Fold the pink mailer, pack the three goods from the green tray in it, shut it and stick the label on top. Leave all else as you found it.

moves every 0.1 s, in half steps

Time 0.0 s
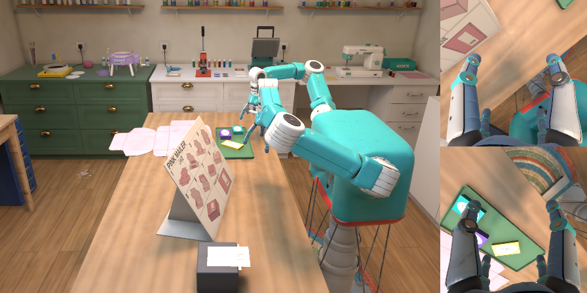C526 R543661673501600500503500400126t500427623i572500623m500572623r428500623e613610693 L542646565501600500497500600126t500573623i573500623m500427623r427500623e547606494

R503502500 L503502500
B498500497
B494500489
L503500500 B488500476
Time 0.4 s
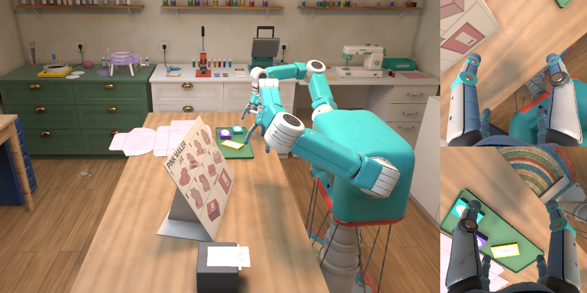C526 R547661674501600500501500400126t500427623i572500623m500572623r428500623e615610693 L543646566501600500499500600126t500573623i573500623m500427623r427500623e548606495

R506500502 L506500502 B482500464
B477499454
B472499443
R502502501 B468498431
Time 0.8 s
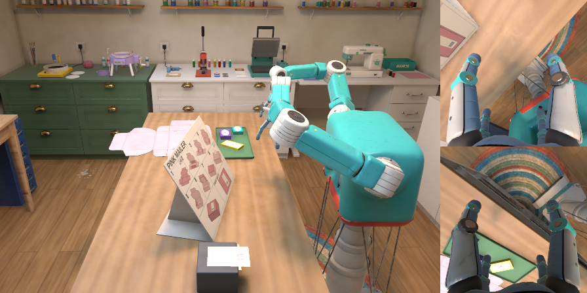C526 R573661681501600500490500401126t500427623i572500623m500572623r428500623e640610692 L557646574501600500510500599126t500573623i573500623m500427623r427500623e552606503

B465498420
L502500501 B462497410
R503502500 B460497400
R504502501 L503502502 B459496394
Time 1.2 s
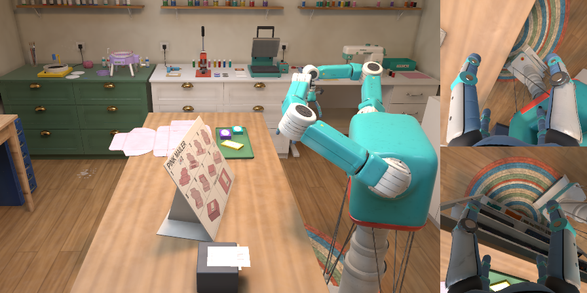C526 R616661687501600500471500404126t500427623i572500623m500572623r428500623e682609684 L579646585501600500529500596126t500573623i573500623m500427623r427500623e560606515

B459494394
R501502498500502500500 B461492397
R500502500 B464491399
B468490402
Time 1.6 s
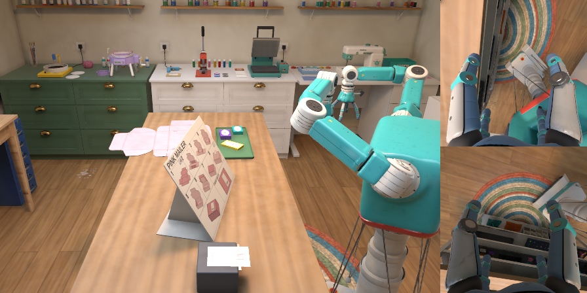C526 R663661684501600500450500413126t500427623i572500623m500572623r428500623e727609667 L605646593501600499549500587126t500573623i573500623m500427623r427500623e571606528

B472489410
B476488419
R497502500 B481487428
R497502500 L498502499 B486486439
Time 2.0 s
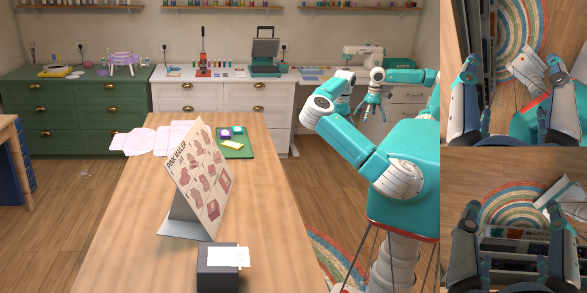C526 R691661678501600500439500421126t500427623i572500623m500572623r428500623e754609650 L621646595500600499561500580126t500573623i573500623m500427623r427500623e580606537

B492485450
R499502502500498500500 B498484465
R496502499 L497502498 B505482478
B513480483
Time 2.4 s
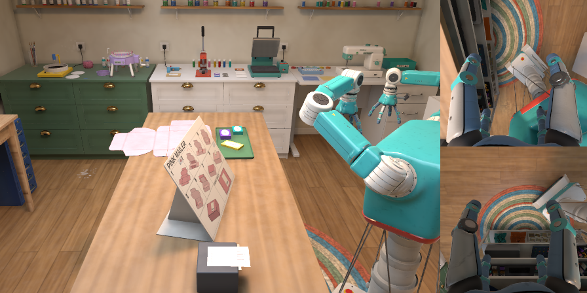C526 R707661674501600500431500428126t500427623i572500623m500572623r428500623e768609639 L628646600500600499569500572126t500573623i573500623m500427623r427500623e581606546

B521479484
B528478479
B534477469
B539476461
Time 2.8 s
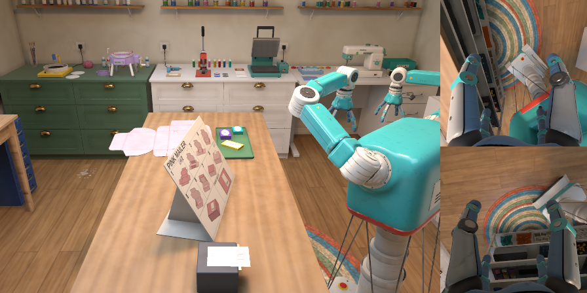C526 R714661677501600500423500436126t500427623i572500623m500572623r428500623e772609635 L627646612501600499577500564126t500573623i573500623m500427623r427500623e575606565

B543475455
B547473450
R502502501 L502502501 B549472445
B551470442
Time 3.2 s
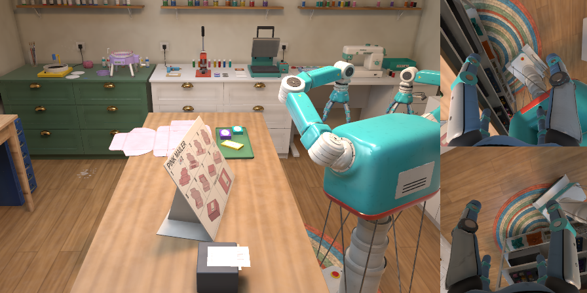C526 R731661682501600499411500455126t500427623i572500623m500572623r428500623e777609629 L632646639500600499589500545126t500573623i573500623m500427623r427500623e570606600

B552469442
B551467444
B549466446
B546464451
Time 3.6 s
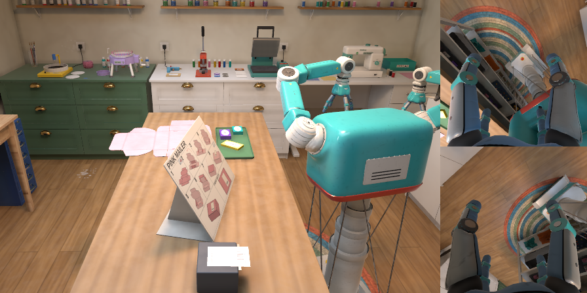C526 R747661684501600499403500477126t500427623i572500623m500572623r428500623e780609621 L641646663500600499597500523126t500573623i573500623m500427623r427500623e573606640

B542462457
B537461464
L500502500 B530459473
B524458483
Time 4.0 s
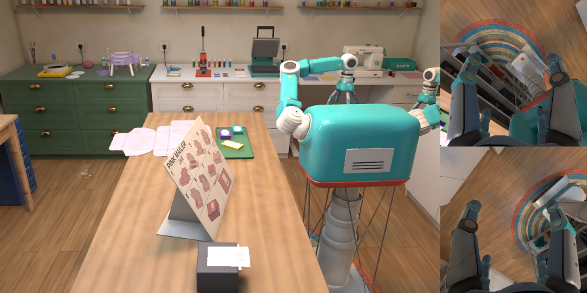C526 R759661683500600499400500493126t500427623i572500623m500572623r428500623e781609614 L651646680500600499600500507126t500573623i573500623m500427623r427500623e580606669

R500500497 B517457494
B509456504
L499500494 B503455515
R499500494 B506454521
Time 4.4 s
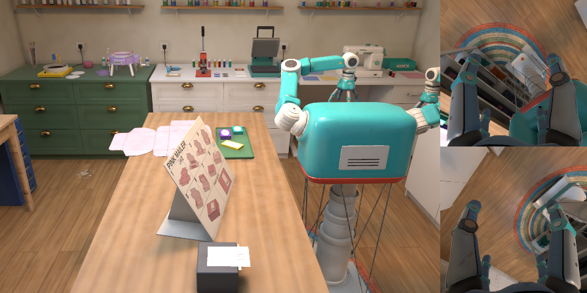C526 R761661684500600499400500496126t500427623i572500623m500572623r428500623e781609614 L653646685500600499600500504126t500573623i573500623m500427623r427500623e583606679

B517455516
B531456518
B542457521
B551458522
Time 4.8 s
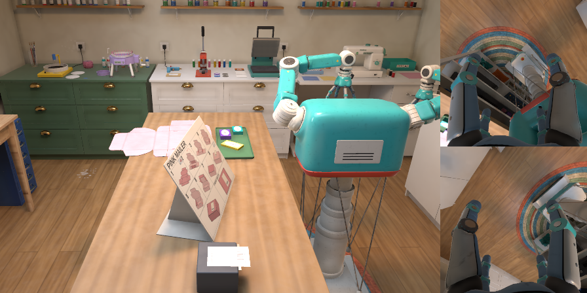C526 R762661696500600499400500497126t500427623i572500623m500572623r428500623e781610626 L654646698500600499600500503126t500573623i573500623m500427623r427500623e583606693

B557459522
R500502500 B560460522
B559461523
B554462523
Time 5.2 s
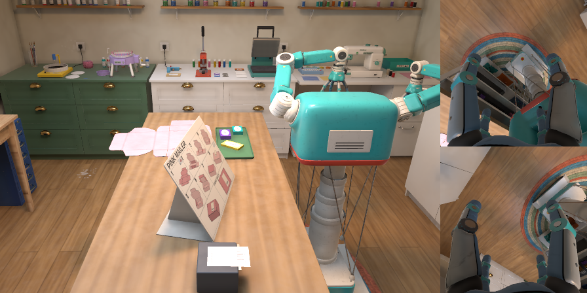C526 R761661724500600499400500497126t500427623i572500623m500572623r428500623e780610652 L653646726500600499600500503126t500573623i573500623m500427623r427500623e583606718

L499500494 B547463523
B536463523
B523463524
hold
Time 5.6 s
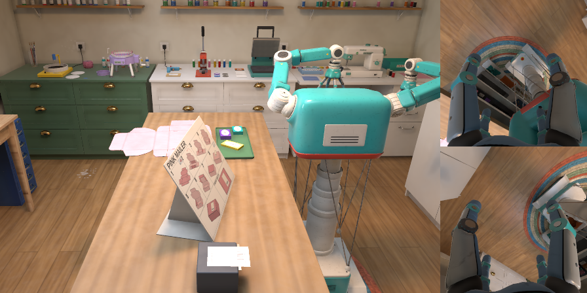C526 R761661737500600499400500497126t500427623i572500623m500572623r428500623e780610667 L653646739500600499600500503126t500573623i573500623m500427623r427500623e582606733

hold
hold
hold
R502502497
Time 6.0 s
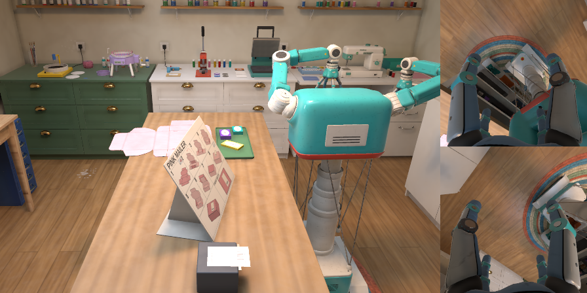C526 R757661742500600499400500493126t500427623i572500623m500572623r428500623e780610674 L649646739500600499600500507126t500573623i573500623m500427623r427500623e579606731

hold
hold
hold
R455494505500492500500t500505500i495500500m500495500r505500500 L478500505500494500500t500495500i495500500m500505500r505500500 B500500500
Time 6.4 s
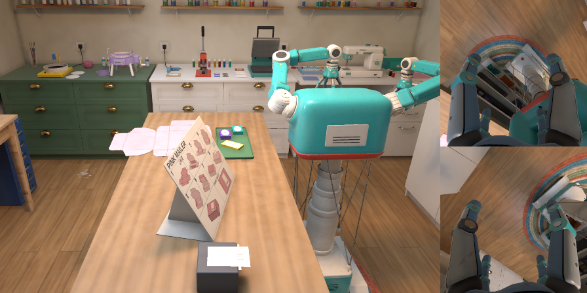C526 R756661742500600499400500492126t500427623i572500623m500572623r428500623e780610673 L649646739500600499600500508126t500573623i573500623m500427623r427500623e579606731

R408484514500484500500t500512500i488500500m500488500r512500500 L454500510500490500500t500488500i488500500m500512500r512500500
R388482519500480500500 L444502517500488500500t500488500i488500500m500512500r512500500
R395482514500480500500t500510499i490500499m500490499r510500499 L449500513500488500500t500490500i489500500m500511500r511500500
R397482511500480500500t500507499i490500499m500490499r510500499e474544610 L451498510500488500500t500493500i489500500m500511500r511500500
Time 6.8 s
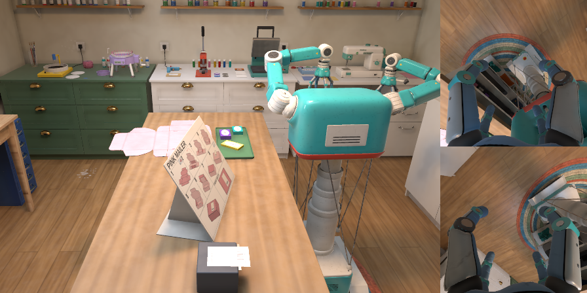C526 R733657746500600499403500477105t500441623i559500623m500559623r441500623e781624694 L637645743500600499599500517105t500559623i559500623m500441623r441500623e569606732

R392482514500480500500t500506500i489500500m500489500r511500500e459512603 L447498512500488500500t500495500i489500500m500511500r511500500
R391482516500480500500t500505500i488500500m500488500r512500500e451492594 L446498513500488500500t500495500i489500500m500511500r511500500
R391482516500480503500t500505500i487500500m500487500r513500500e441478588 L447498512500486500500t500495500i489500500m500511500r511500500
R392482517500480503500t500507500i488500500m500488500r512500500e431466581 L447500512500486500500t500493500i489500500m500511500r511500500
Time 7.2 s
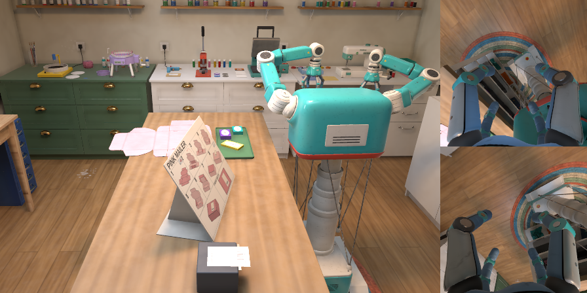C526 R709652750500600499407500463084t500447623i545500623m500545623r455500623e770624714 L626645746500600499596500526086t500553624i546500624m500454624r454500623e559606731

R391482518500480500500t500508500i489500500m500489500r511500500e426456571 L444500512500488500500t500492500i489500500m500511500r511500500
R391484518500480500500t500509500i495500500m500495500r505500500e420458566 L444500512500488500500t500491500i495500500m500505500r505500500
R391482516502480501500t500509500i496500500m500496500r504500500e414460560 L447500512500486500500t500491500i495500500m500505500r505500500
R392482514502480501500t500510500e412466553 L449500513500486500500t500490500
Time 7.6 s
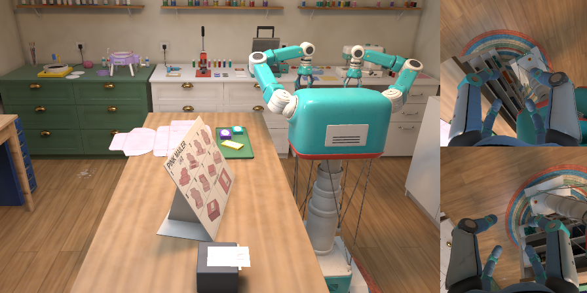C526 R686648755501600500414501449066t500458623i538500623m500538623r462500623e753615729 L614645749501600499593500536067t500542624i539500624m500461624r461500624e548607729

R394482515500480500500t500508499i485500497m500485497r515500497e408476549 L447500512500488500500t500496499i490500498m500510498r510500498
R392482517500480500500t500502500i499500500m500499500r501500500e401480544 L446500513499488502500t500485496i475500492m500525492r525500492
R401484516502480501500t500507499i490500498m500490498r510500498e407476531 L452498513500488500500t500498500i501500500m500499500r499500500
R440492509t500500501i506500501m500506501r494500501e443482514 L469498506i507500501m500493501r493500501
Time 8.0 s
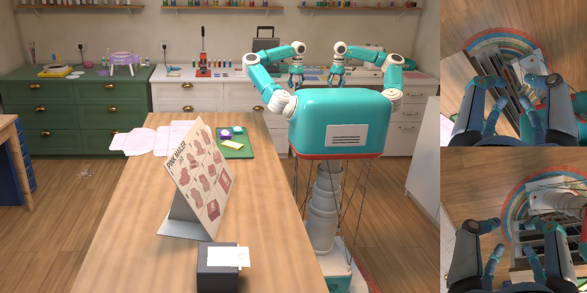C526 R664645759501600499422501437052t500465623i530500622m500531622r469500622e732609739 L603644752501600499590499544046t500533622i526500621m500474621r474500621e539608726

R482498501e479492504 L490500500502498501500r487500503
Re500498500
Rt500499500
hold
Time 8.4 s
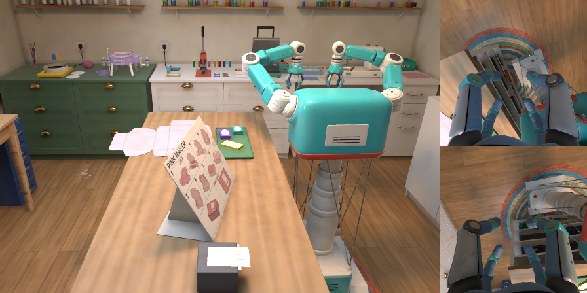C526 R663644759501600500422501437059t500464623i536500623m500536623r464500623e730609739 L603644752500600499590500544059t500536623i536500623m500464623r464500623e538608726

R500502497
L502502497
R500502497 L501502496
hold
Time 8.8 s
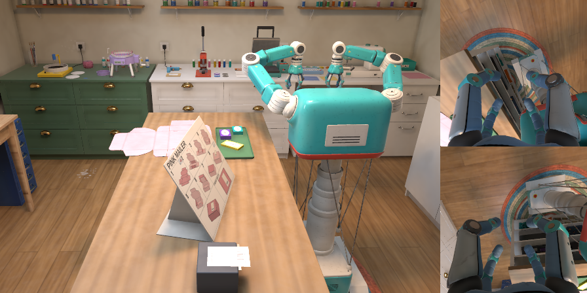C526 R663645759501600500422501438059t500464623i536500623m500536623r464500623e730609739 L603644752500600499590500544059t500536623i536500623m500463623r464500623e539608726

R500502497 L500502497
hold
hold
B502500500
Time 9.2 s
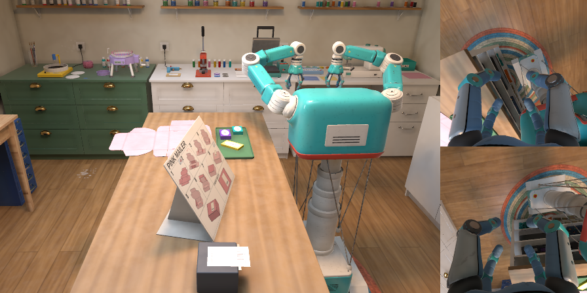C526 R663645759501600500422501437059t500464623i536500623m500536623r464500623e730609739 L603645752500600499590500544059t500536623i536500623m500463623r464500623e538608726

B507500499
B514500496
B522500495
R501502498 B529499495
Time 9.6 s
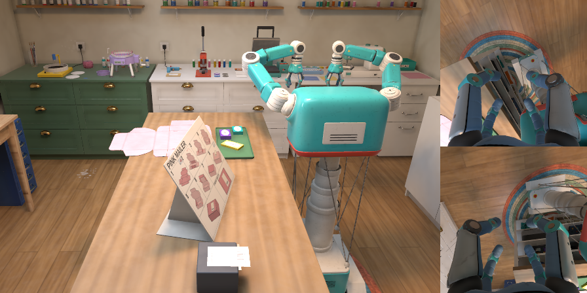C526 R665645766501600500421501439059t500464623i536500623m500536623r464500623e731609743 L605644760500600499591500542059t500536623i536500623m500463623r464500623e539608733

B536499496
B543499496
B550498494
B555498493
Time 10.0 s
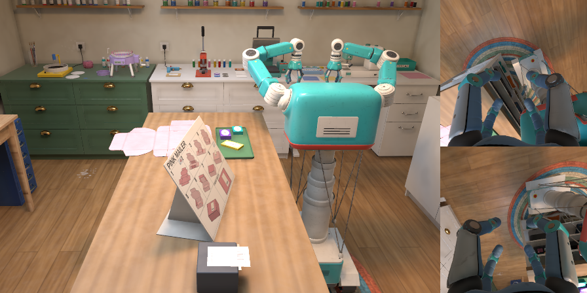C526 R668645784501600500418501443059t500464623i536500623m500536623r464500623e733609758 L608644781500600500593500538059t500536623i536500623m500463623r464500623e541608756

B560498495
B564498495
B567497493
B569497493
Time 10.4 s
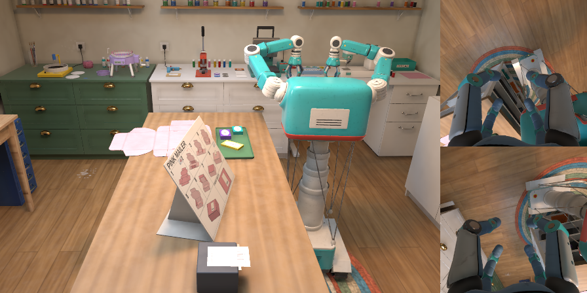C526 R673645807501600500415501447059t500464623i536500623m500536623r464500623e737609780 L613645807500600499594500533059t500536623i536500623m500463623r464500623e545608789

B570497496
B571497495
B571497494
B569497496
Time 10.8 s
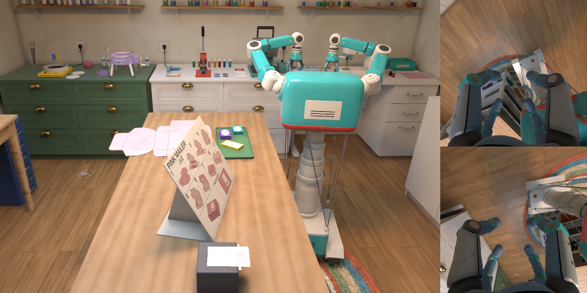C526 R681645840501600500412501452059t500464623i536500623m500536623r464500623e743609806 L621645844500600499596500528059t500536623i536500623m500463623r464500623e552608825

B567497496
R498500496500498500500 B565497497
B561496494
B556496493
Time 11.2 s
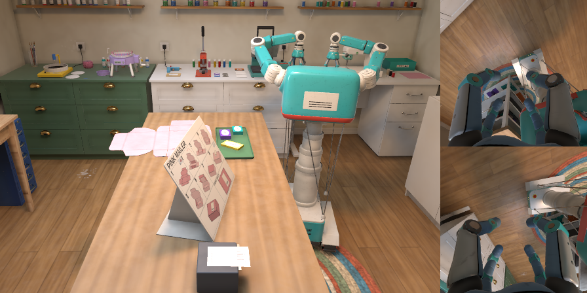C526 R690647867500600498411499455059t500464623i536500623m500536623r464500623e748607829 L630647873499600498597502524059t500536623i537500623m500463623r464500623e555607855

B551495494
R496498489 B545495500
B539495504
B532494506
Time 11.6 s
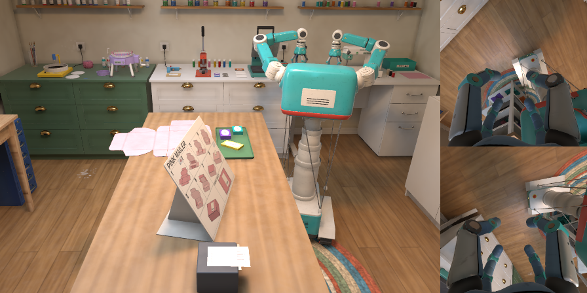C526 R696644878501600501408501460059t500464623i536500623m500536623r464500623e753606843 L637644888500600501598500518059t500536623i537500623m500463623r464500623e561606879

B525494514
B518494518
B511494517
B505494515
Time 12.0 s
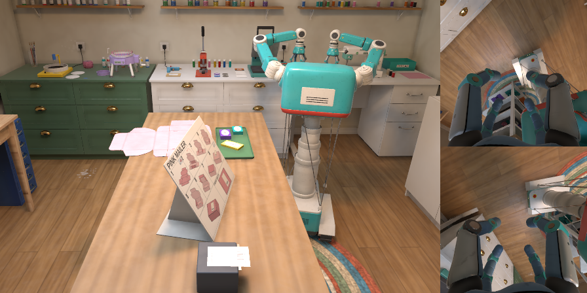C526 R696646890501600498409500459059t500464623i536500623m500536623r464500623e753608853 L636646899500600498598501520059t500536623i537500623m500463623r464500623e564608887

B504495512
B507496512
B512496519
B516496530
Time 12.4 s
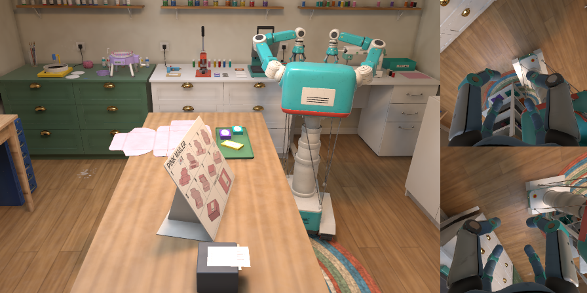C526 R694645894501600499410500457059t500464623i536500623m500536623r464500623e753608857 L635645902500600499598500522059t500536623i537500623m500463623r464500623e563608888

B520497542
R497490475 L498490473 B523498553
B527500565
B533501575
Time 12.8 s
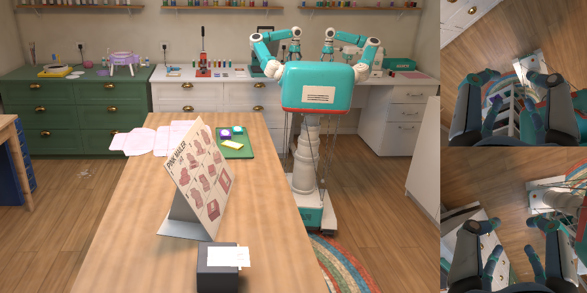C526 R688643903500600501414501449059t500464623i536500623m500536623r464500623e752607872 L628643905499600501595500530059t500536623i537500623m500463623r464500623e558606890

L487508513 B538501580
B537503578
B540504579
R493502502 B542504580
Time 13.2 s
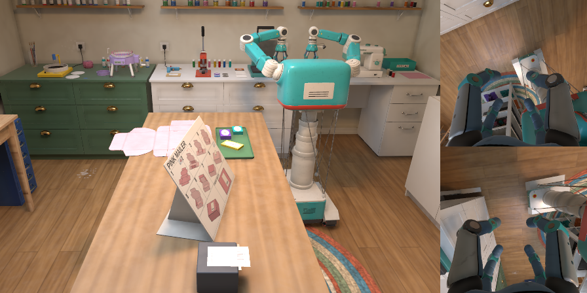C526 R668646929501600499424500435059t500464623i536500623m500536623r464500623e734608909 L608646921501600498589500546059t500536623i537500623m500463623r464500623e543608889

B545506581
B547510590
B551515593
B552517581
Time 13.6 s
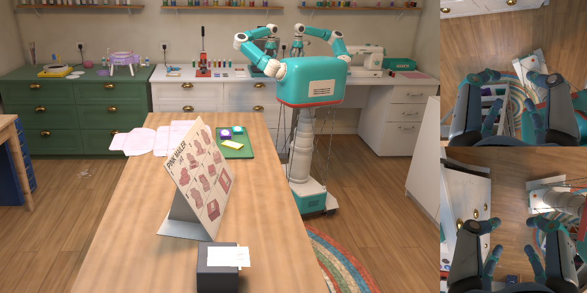C526 R636643948499600502447501415059t500464623i536500623m500536623r464500623e708607949 L582642922499600501571500570059t500536623i537500623m500463623r464500623e526606880

B552515563
B553512558
B555515559
B557518554
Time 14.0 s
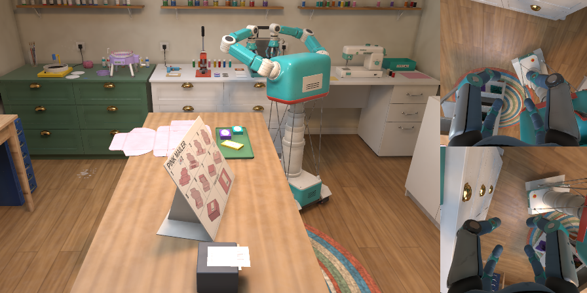C526 R598645966500600500470500405059t500464623i536500623m500536623r464500623e669608984 L552644928500600500551500586060t500536623i537500623m500463623r464500623e512607871

B558521555
B560522558
B561518557
B560518560
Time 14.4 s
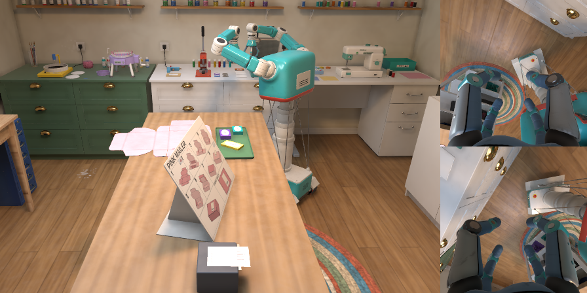C526 R555646974501600500494500400059t500464623i536500623m500536623r464500623e620609999 L520645925501600499528500596060t500536623i537500623m500463623r464500623e497608861

B558521554
B557523555
B555523559
B553525556
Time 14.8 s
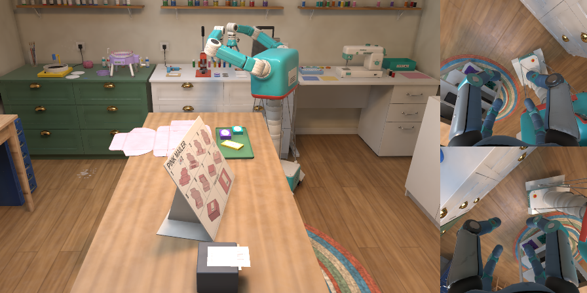C526 R516645972501600500518500402059t500464623i536500623m500536623r464500623e571609999 L493645916501600500505500600060t500536623i537500623m500463623r464500623e486608848

B551527549
B548529546
B546531545
B543533541
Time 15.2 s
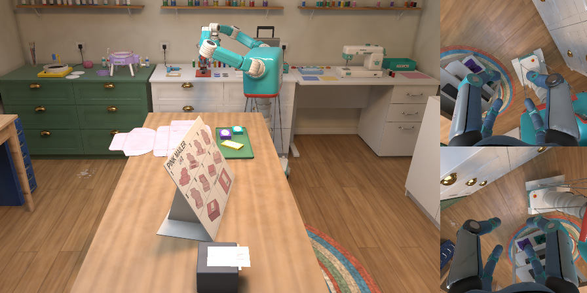C526 R483645963501600501538500407059t500464623i536500623m500536623r464500623e526609999 L472645904501600500484500599060t500536623i537500623m500463623r464500623e479608836

B539535535
B536536531
L503496500 B533538527
B529539522
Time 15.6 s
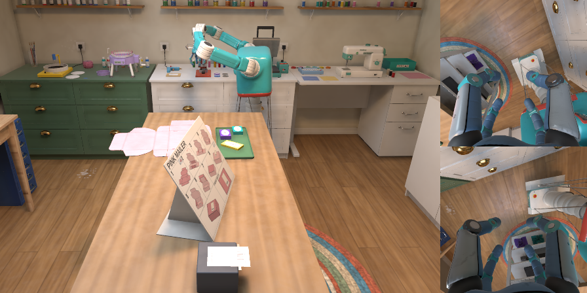C526 R458645952501600501552500414059t500464623i536500623m500536623r464500623e490609999 L457645892501600500469500595060t500536623i537500623m500463623r464500623e474608825

B524540516
B520542511
B517543506
B513544500
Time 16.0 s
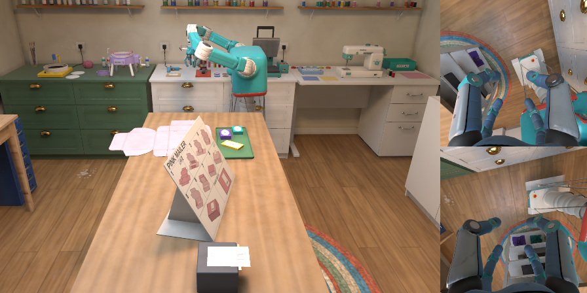C526 R446645944500600501559500419059t500464623i536500623m500536623r464500623e469609999 L450645884501600500461500592060t500536623i537500623m500463623r464500623e473608818

B508545495
R506496502 L504496501 B504546489
B501546483
B503546483
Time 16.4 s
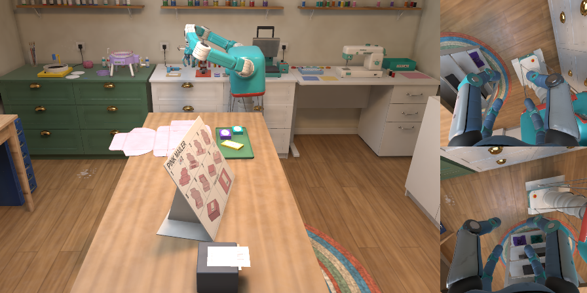C526 R443645945500600501559501419059t500464623i536500623m500536623r464500623e465609999 L446645885501600500461500592060t500536623i537500623m500463623r464500623e469608818

B510545498
B522545490
L493502499 B533544482
B542543479
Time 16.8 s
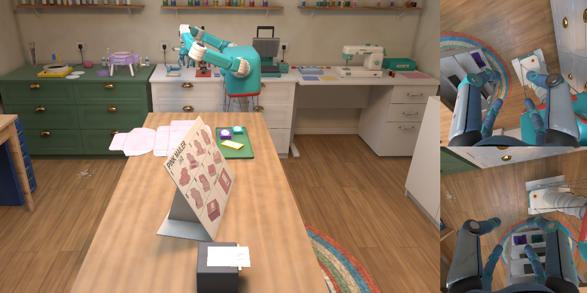C526 R430645940500600501562500421059t500464623i536500623m500536623r464500623e453609999 L436645881501600500457500591060t500536623i537500623m500463623r464500623e463608815

B550542478
B557541477
B563540476
B566539476
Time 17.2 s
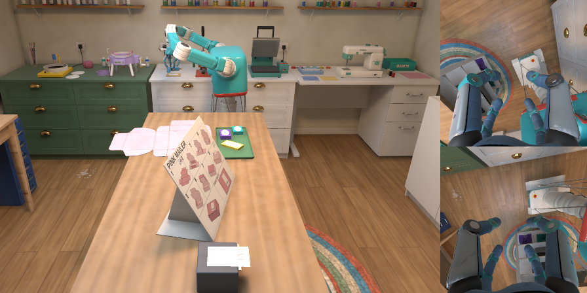C526 R405645939500600501562500421059t500464623i536500623m500536623r464500623e429609999 L410645879501600500457500590060t500536623i537500623m500463623r464500623e439608814

B567537476
L504496501 B568536475
B566535475
R502498501 B562534475
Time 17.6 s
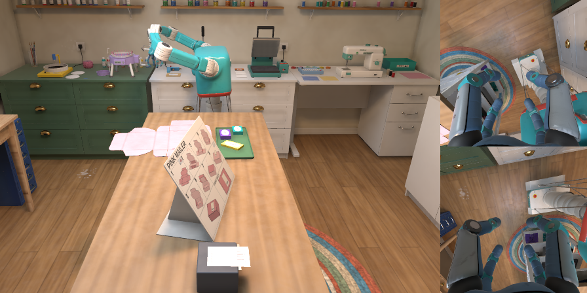C526 R376645937500600501562500421059t500464623i536500623m500536623r464500623e400609999 L382645877501600500457500590060t500536623i537500623m500463623r464500623e411608812

B556533475
B549532474
B542531474
B532531474
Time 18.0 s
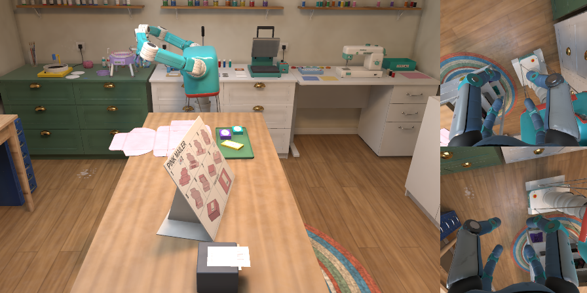C526 R356645936501600501562500421059t500464623i536500623m500536623r464500623e379609999 L362645876501600500457500590060t500536623i537500623m500463623r464500623e389608811

B521531474
B510531474
hold
hold
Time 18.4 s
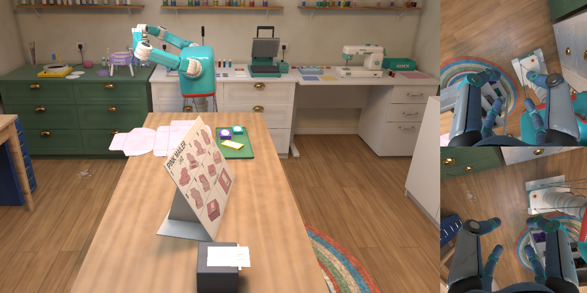C526 R355645941500600501558500419059t500464623i536500623m500536623r464500623e378609999 L358645881501600500462500592060t500536623i537500623m500463623r464500623e380608814

hold
hold
R500498500
hold
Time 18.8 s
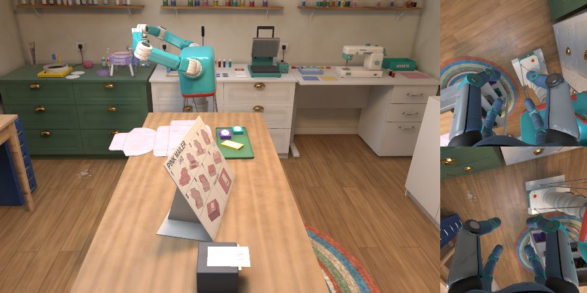C526 R354645940500600501558500419059t500464623i536500623m500536623r464500623e378609999 L357645880501600500462500592060t500536623i537500623m500463623r464500623e380608814

hold
B500500500
B501500501
B504500505
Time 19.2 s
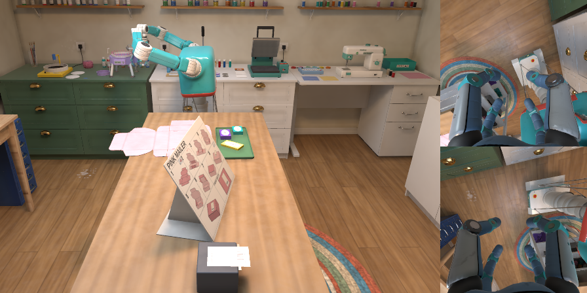C526 R354645940500600501558500419059t500464623i536500623m500536623r464500623e378609999 L357645880501600500462500592060t500536623i537500623m500463623r464500623e379608814

B508500508
B513500509
B517501511
B520502513
